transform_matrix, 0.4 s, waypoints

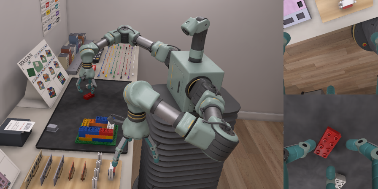R 524 -348 54, 0 0 -100, 69 -73 0, 60, tips 0 -38 146, 33 19 147, -33 19 146. L 387 420 207, 0 0 -100, 0 -100 0, 142, tips 0 82 147, 71 -41 147, -71 -41 147. Base. Camera 556 1134 843, -21 -85 -48, -98 20 8
right matrix: 0.727 0.687 -0.002 0.524 0.687 -0.727 0.001 -0.348 0.000 -0.002 -1.000 0.054; gripper: 0.060; thumb: 0.000 -0.038 0.146; index: 0.033 0.019 0.147; middle: -0.033 0.019 0.146
left matrix: 1.000 0.000 -0.002 0.387 0.000 -1.000 -0.001 0.420 -0.002 0.001 -1.000 0.207; gripper: 0.142; thumb: 0.000 0.082 0.147; index: 0.071 -0.041 0.147; middle: -0.071 -0.041 0.147
base: 0.000 0.000 0.000

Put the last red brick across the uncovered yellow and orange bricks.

right matrix: 0.727 0.687 -0.002 0.524 0.687 -0.727 0.001 -0.348 0.000 -0.002 -1.000 0.027
left matrix: 1.000 0.000 -0.001 0.387 0.000 -1.000 -0.001 0.419 -0.001 0.001 -1.000 0.207
